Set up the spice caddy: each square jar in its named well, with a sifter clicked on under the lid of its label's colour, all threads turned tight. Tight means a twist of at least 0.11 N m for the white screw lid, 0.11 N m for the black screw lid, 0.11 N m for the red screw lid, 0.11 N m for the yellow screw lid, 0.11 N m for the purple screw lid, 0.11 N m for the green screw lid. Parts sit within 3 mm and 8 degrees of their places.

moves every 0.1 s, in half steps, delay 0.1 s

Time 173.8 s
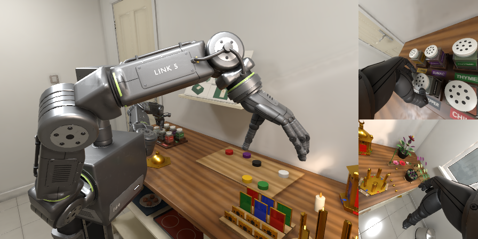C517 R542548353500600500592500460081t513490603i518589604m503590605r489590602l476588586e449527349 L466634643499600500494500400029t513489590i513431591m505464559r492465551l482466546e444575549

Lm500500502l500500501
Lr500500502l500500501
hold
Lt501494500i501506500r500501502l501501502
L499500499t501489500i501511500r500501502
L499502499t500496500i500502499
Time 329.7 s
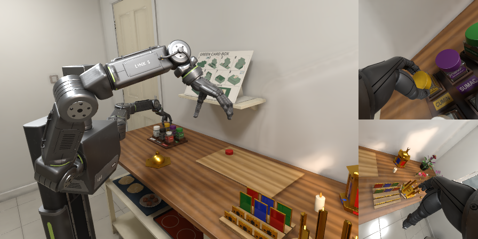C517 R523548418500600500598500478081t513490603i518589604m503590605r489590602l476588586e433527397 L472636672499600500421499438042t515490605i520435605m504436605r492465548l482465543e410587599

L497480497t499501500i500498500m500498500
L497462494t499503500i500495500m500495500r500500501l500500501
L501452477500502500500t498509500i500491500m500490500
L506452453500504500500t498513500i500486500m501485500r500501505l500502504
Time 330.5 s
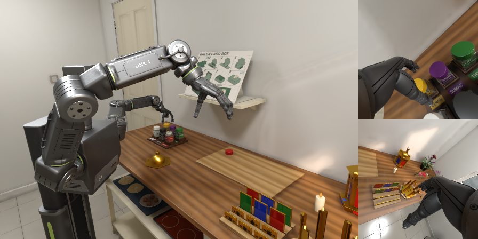C517 R523548418500600500598500478081t513490603i518589604m503590605r489590602l476588586e432527397 L475627662499600501419500441078t513506604i520415605m505416606r492466552l482466547e402581597

L563498369497512500500r500500502l500500501
L573500373497512500500l500500501
L584500379499512499500r500500502
L592500385499512499500
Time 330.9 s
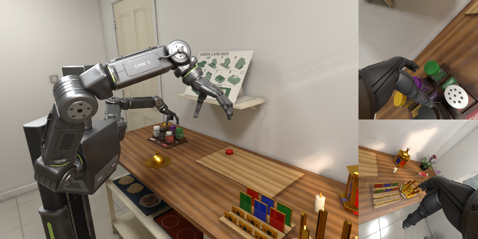C517 R523548418500600500598500478081t513490603i518589604m503590605r489590602l476588586e433527397 L485626641499600501416500446080t513507604i520415605m505415606r492466554l482467550e399576596

L599500392499510499500
L605502401499510499500
L609510408499510499500
L611520414499512499500
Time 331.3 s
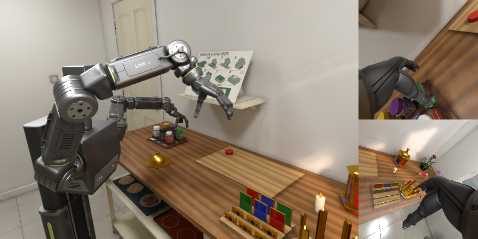C517 R523548418500600500598500478081t513490603i518589604m503590605r489590602l476588586e433527397 L502626623499600501413500451080t513507604i520415605m505415605r492466556l482467550e408576597

L614528417499512499500
L615532421499510499500
L617534423501510499500
L615534424501510499500
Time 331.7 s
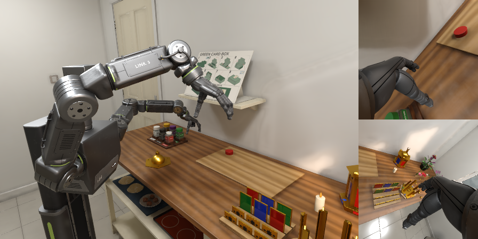C517 R523548418500600500598500478081t513490603i518589604m503590605r489590602l476588586e432527397 L521630609499600500410499457080t513507604i520415605m505415605r492466556l482467550e425582599

L615534424500510497500
L615534424500510497500
L617534423500510497500
L615532421501510499500e618550438
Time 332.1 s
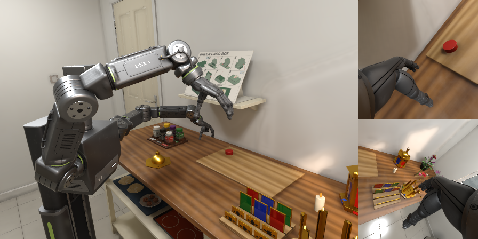C517 R523548418500600500598500478081t513490603i518589604m503590605r489590602l476588586e432527397 L541636597499600500408499462080t513507604i520415605m505415605r492466556l482467550e444592595

L611532420501510499500
L604530418501510499500
L587528426501510499500
L567524440
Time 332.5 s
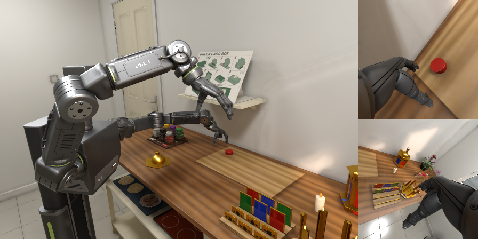C517 R523548418500600500598500478081t513490603i518589604m503590605r489590602l476588586e432527397 L560642584499600499406499467080t513507604i520415605m505415605r492466556l482467550e463600584

L544520459502504496500
L525518474
L512512486501502499500
hold
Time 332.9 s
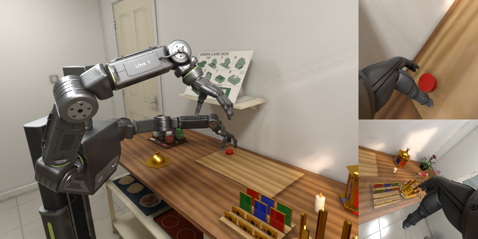C517 R523548418500600500598500478081t513490603i518589604m503590605r489590602l476588586e432527397 L570647576500600500405500470080t513507604i520415605m505415605r492466556l482467550e472603576

hold
hold
hold
L496514498t500494500i500504500m500504500
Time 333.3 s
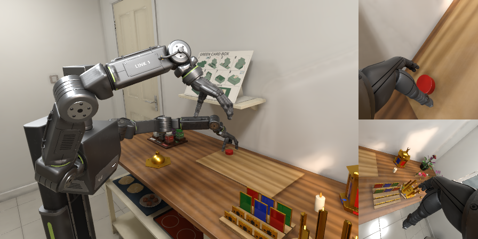C517 R523548418500600500598500478081t513490603i518589604m503590605r489590602l476588586e432527397 L571648576500600500404500471080t513507604i520415605m505415605r492466556l482467550e473603575

L496530498t500489500i500510500m500509500
L496530498t500488500i500511500m500511500
Lt500489500i500510500m500511500
Lt500487500i500511500m500512500
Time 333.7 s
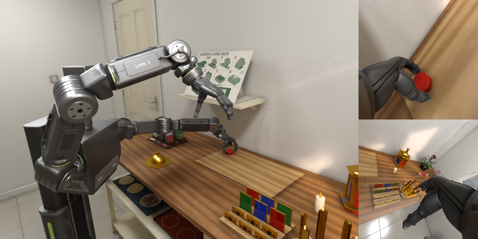C517 R523548418500600500598500478081t513490603i518589604m503590605r489590602l476588586e432527397 L571652576500600500404500471059t513496604i520425606m505424605r492466556l482467550e473605575

Lt500487500i500511500m500512500
Lt500488500i500511500m500512500
L497496500t500499500i500500499m500501500
L491482503500498500500t501494499i499501499m500501499r500500499l500500499
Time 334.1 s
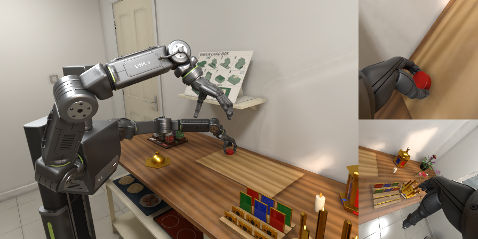C517 R523548418500600500598500478081t513490603i518589604m503590605r489590602l476588586e432527397 L571652576500600500404500471042t512489605i520435606m506435606r492466556l482467550e473605575

L483470508499496499500t501488498i499503499m500503498r500500497l500500498
L460460522499488499500t501487498i499505500m500505498
L434460535501482499500t500487498i499507499m500507498r500500497l501500498
L408462548500474500500t500488498l501500498
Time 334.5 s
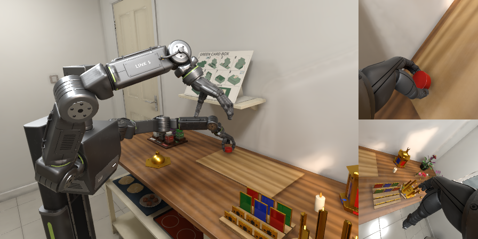C517 R523548418500600500598500478081t513490603i518589604m503590605r489590602l476588586e432527397 L567648578500600500406500467041t513487605i520433605m506433605r492466553l482467548e471604578

L392462558500468500500r500500498
L384462566500466500500r499500498l500500498
L379462567500464500500
L378464566499464501500i500506500r500500498l500500498
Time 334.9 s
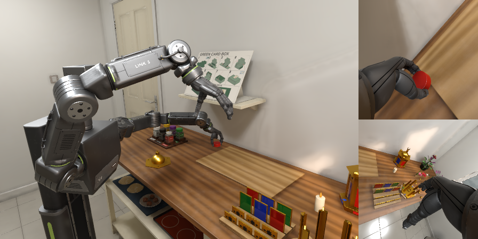C517 R523548418500600500598500478081t513490603i518589604m503590605r489590602l476588586e432527397 L550642587501600501413501451041t513487604i520434605m506434605r492467551l483467546e456599589

L378462566499464501500
L378462566500464503500
L378462569500464503500r500499499l500499499
L378462569500464503500e399450518
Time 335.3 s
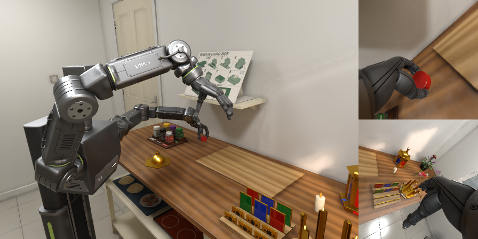C517 R523548418500600500598500478081t513490603i518589604m503590605r489590602l476588586e432527397 L531636598501600501424501435041t513487604i520434605m506434605r492467549l482467544e439590597

L378464569499464501500
L378464566499464501500
L376464567499464501500r499499499l500499499
L376464567499464501500e406440487
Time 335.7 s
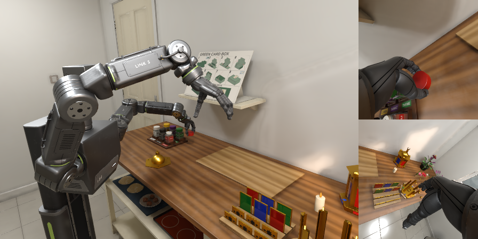C517 R523548418500600500598500478081t513490603i518589604m503590605r489590602l476588586e432527397 L511630610501600500439501421041t513487604i520434605m506434605r492466548l482466544e422581599

L378466569499464501500
L381476566501464501500
L388486562501466501500t501487498r500499499
L405500551501470501500
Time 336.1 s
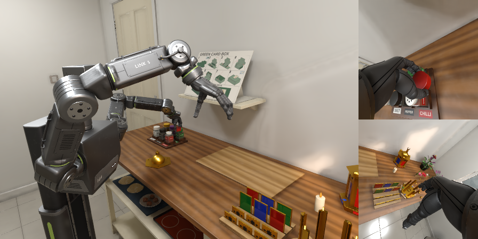C517 R523548418500600500598500478081t513490603i518589604m503590605r489590602l476588586e432527397 L491626621500600500457501410041t513487604i520434605m506434605r491465547l482465543e406572596

L425508540499478501500
L453516526499486501500
L471516513500492500500
L487512504
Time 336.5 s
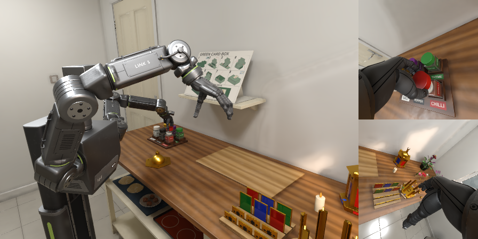C517 R523548418500600500598500478081t513490603i518589604m503590605r489590602l476588586e433527397 L479627627500600500468500405041t513487604i520434605m506434605r491464547l482465543e398568593

hold
hold
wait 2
L497500497
L495502494
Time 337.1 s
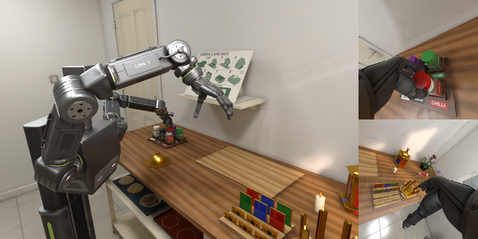C517 R523548418500600500598500478081t513490603i518589604m503590605r489590602l476588586e433527397 L478629628500600500469500405041t513487604i520434605m506434605r491464547l482465543e397568593

L495504494
L496506496
L497510497
L497512497
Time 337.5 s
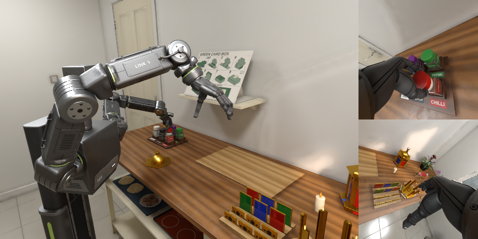C517 R523548418500600500598500478081t513490603i518589604m503590605r489590602l476588586e433527397 L478630627500600500469500405041t513487604i520434605m506434605r491464547l482465543e397568593

L499512499
L499510499
L499510499
L496510498
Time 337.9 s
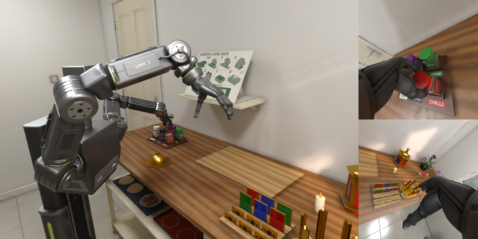C517 R523548418500600500598500478081t513490603i518589604m503590605r489590602l476588586e433527397 L478632627500600500469500405041t513487604i520434605m506434605r491464547l482465543e397569593

L496510498
L496510498
L499506499
hold
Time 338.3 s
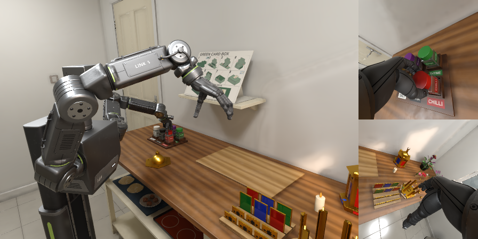C517 R523548418500600500598500478081t513490603i518589604m503590605r489590602l476588586e433527397 L478634627500600500469500405041t513487604i520433605m506434605r491464547l482465543e398569594

hold
L500500500500512500500
L501498501500528500500
L501498501500554500500
L500500500500576500500
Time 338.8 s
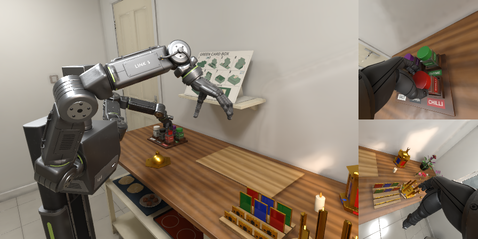C517 R523548418500600500598500478081t513490603i518589604m503590605r489590602l476588586e433527397 L478634627500600500464500407041t513487604i520434605m506434605r491464547l482465543e397569593

L497500500500596500500e462506489
L497500500500608500500
L499500501500614497500
L499500501500616497500
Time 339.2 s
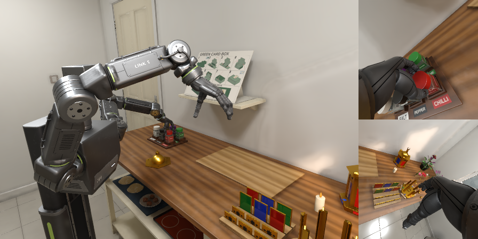C517 R523548418500600500598500478081t513490603i518589604m503590605r489590602l476588586e433527397 L478634627499600500424499435041t513487604i520434605m505434605r491464547l482465543e391570592

L500498500500616497500
L500498500500618497500
L501498499499620496500
L500498497497614497500
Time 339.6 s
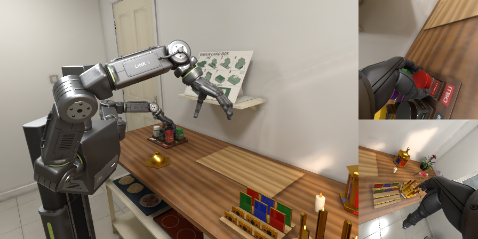C517 R523548418500600500598500478081t513490603i518589604m503590605r489590602l476588586e433527397 L478634628499600501400499495041t514487604i520434605m506434605r491464547l482465543e390582594

L500498497499582499500
L499498496499546499500
hold
hold
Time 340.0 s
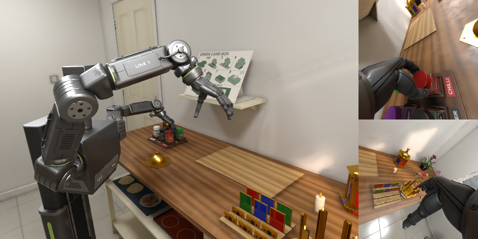C517 R523548418500600500598500478081t513490603i518589604m503590605r489590602l476588586e433527397 L478634628500600500410500544041t514487604i520434605m506434605r491464547l482465543e399590597

hold
hold
L499498499500496500500t499494500i500503500m500503500
L499498499500486500500t501500500i501500500m500501500
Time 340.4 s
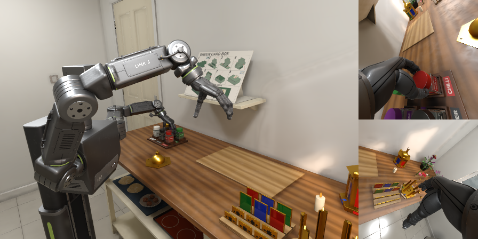C517 R523548418500600500598500478081t513490603i518589604m503590605r489590602l476588586e433527397 L478634627500600500411500546041t514487604i520434606m506434605r491464547l482465543e399590597

L499500499500464500500t500501500i500499500m500499500
L499500499500440500500t500501500i500498500m500498500
L497500497500414500500t500501500i499497500m500497500
L497498497501396499500t501502500i500497500m500497500
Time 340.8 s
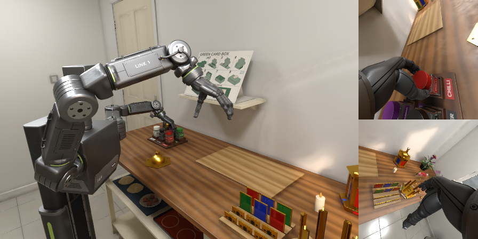C517 R523548418500600500598500478081t513490603i518589604m503590605r489590602l476588586e433527397 L479635628500600500403500525045t513490605i521432606m506433605r491464547l482465543e396588596

L497496497501386499500t500504500i500496500m500496500r500500502l500502502e472392474
L497496497501384499500t499503500i500497500r500501503l501502503
L499496496500386497500r500502506l500501504e532372475
L502498493500386497500r500501503l500501503
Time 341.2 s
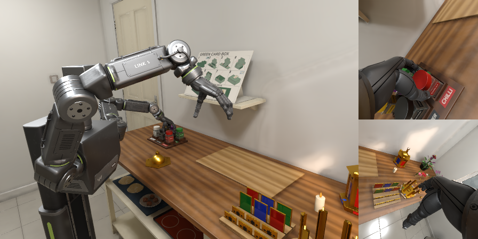C517 R523548418500600500598500478081t513490603i518589604m503590605r489590602l476588586e433527397 L478635628498600501408499462053t513493605i520428606m506429605r492465549l482467545e390573592

L502498496500384497500
L501498499502380496500r500500502l500500501e551486510
L500496503504376496500l501500501
L499496501503378497500l501500501
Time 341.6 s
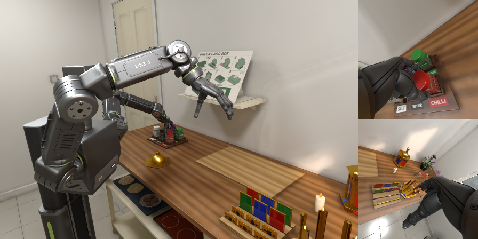C517 R523548418500600500598500478081t513490603i518589604m503590605r489590602l476588586e433527397 L478635627499600499450499413053t513494605i520428606m506428605r492466553l482467548e398561591

L499496501504406499500r500500502l501500501e563506515
Ll500500502
hold
Lr500500501
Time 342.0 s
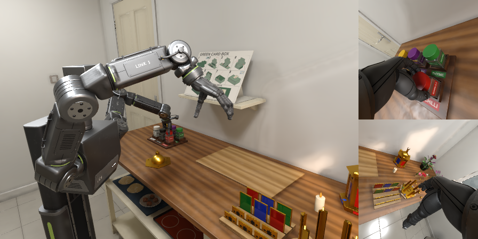C517 R523549418500600500598500478081t513490603i518589604m503590605r489590602l476588586e432527397 L479635627500600501497501400053t513494605i520428606m506428605r492466555l482467549e407562593

hold
hold
L497498497500504500500t500496500i500504500m500504500
L496498498500512500500t500490500i500509500m500510500
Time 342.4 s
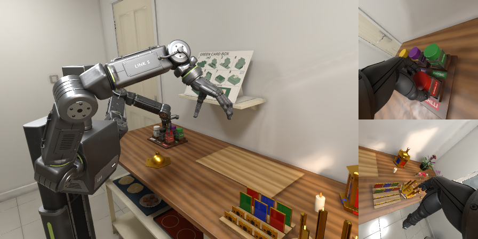C517 R523548418500600500598500478081t513490603i518589604m503590605r489590602l476588586e432527397 L479635627500600501498501400053t513494605i520428606m506428605r492466556l482467550e408562593

L496498498499532499500t500489500i500511500m500512500
L496498498499554499500t500497500i500512500m500512500
L496498498499582499500i499501499m500501499
L496498498500604500500t500492499i499501499m500501499r500500499l500500499
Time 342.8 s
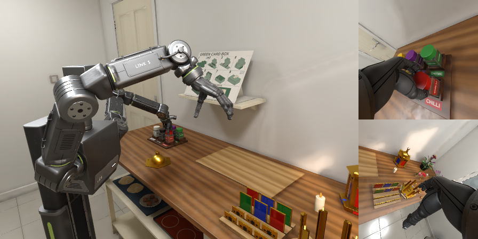C517 R523548418500600500598500478081t513490603i518589604m503590605r489590602l476588586e432527397 L479635627500600500478500402042t513491605i521436606m506436606r492466556l482467550e405561592

L496500496500616500500t500485498i499502499m500502498r500500497l501500498
L497498497500618500500i499505499m500505498e456508492
L496498501500614497500t499488498i499508499m500508498l501500498
L498496504502610496500r500500498l501500498
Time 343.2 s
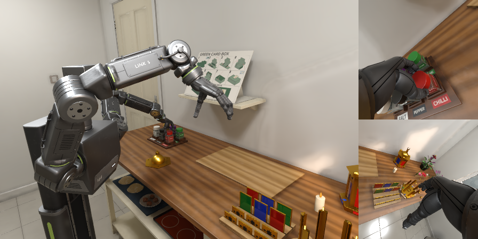C517 R523548418500600500598500478081t513490603i518589604m503590605r489590602l476588586e433527397 L478635627498600499424498435041t514487604i520433605m506433605r492466553l482467548e397560590

L500496503502610496500r500500498
L499498499500618497500r500500498l500500498
L500498497499624499500
L502498496497628497500r500500498l500500498
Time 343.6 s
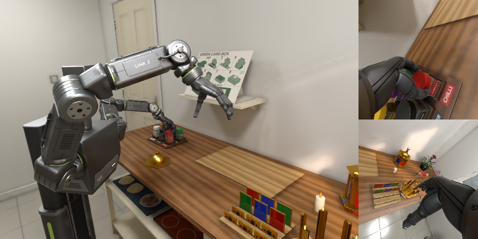C517 R523548418500600500598500478081t513490603i518589604m503590605r489590602l476588586e432527397 L478635628499600501400499493041t513488604i520435605m506435605r492466551l483467546e390575593

L502496496497610497500
L500496497497572497500
L497496497499536499500t499487498m500506499r500499498l500499499
L497496497
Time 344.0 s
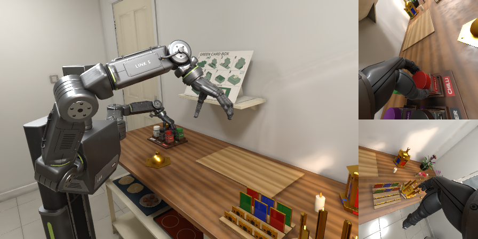C517 R523548418500600500598500478081t513490603i518589604m503590605r489590602l476588586e433527397 L478635628501600500412501547041t513489604i520435605m506435605r492466549l482467544e399588597

hold
hold
L499496499500494500500t499490499i500505500m500505499r500499499
L499496499500484500500t500496500i500502500m500502500
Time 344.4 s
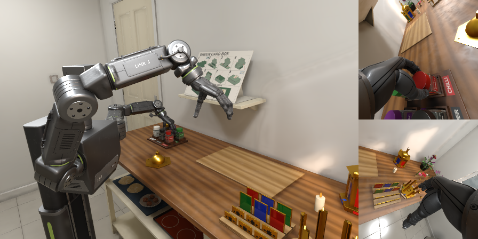C517 R523548418500600500598500478081t513490603i518589604m503590605r489590602l476588586e432527396 L478635627501600500413501550041t513489604i520435605m506435605r492465548l482466544e400588597

L499496499501462501500t500501500i500499500m500499500r500501500
L497498497501434501500m500499500r500501501
L496498498501406501500t500502500i500498500m500498500
L496498498501386499500t500502500i500498500m500498500
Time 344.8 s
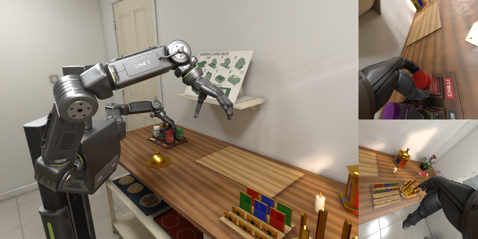C517 R523548418500600500598500478081t513490603i518589604m503590605r489590602l476588586e432527396 L479635627499600500404499527045t512490604i521433605m506433605r492466548l482466544e397586596

L496496498501380499500t500504500i500495500m500495500l500500501
L497496497502384496500i499495500r500501502
L500496494502390496500t500502500i499496500r500501505l500501504e545364469
L502498493499394496500i499499500l500500503
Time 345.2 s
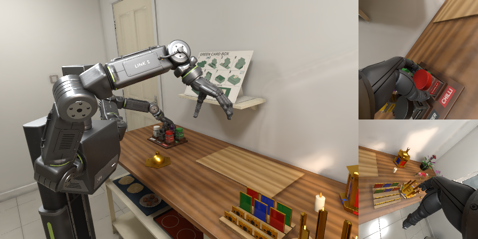C517 R523548418500600500598500478081t513490603i518589604m503590605r489590602l476588586e433527397 L478635628498600501408499461053t512494604i520428606m506428605r492466549l482466545e391569592

L503498494499392496500l500500502e550448491
L501498499500384497500r500500502l500500501
L501496501503374497500t500499500r500500502l501501503
L499496501504366499500
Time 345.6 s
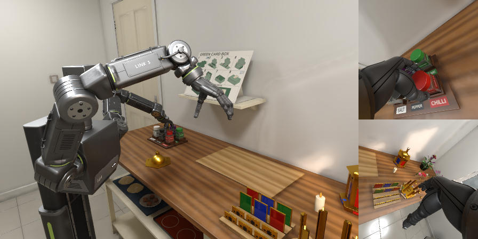C517 R523548418500600500598500478081t513490603i518589604m503590605r489590602l476588586e433527397 L478635627499600499448498414054t512494604i519428605m506428605r492467554l482467548e400557589

L497496500504370499500e587510517
L499498499503406500500
L497498497
L496498498500480500500
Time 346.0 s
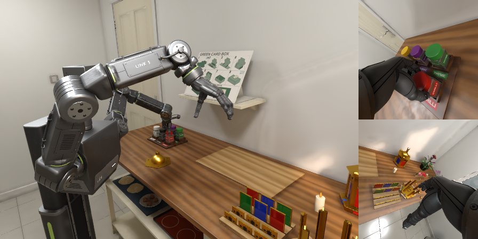C517 R523549418500600500598500478081t513490603i518589604m503590605r489590602l476588586e433527397 L479635627500600500511500401053t512493604i519428605m506428605r492467555l483468550e412558592

hold
hold
hold
L499500499500506500500t500494500i500505500m500506500
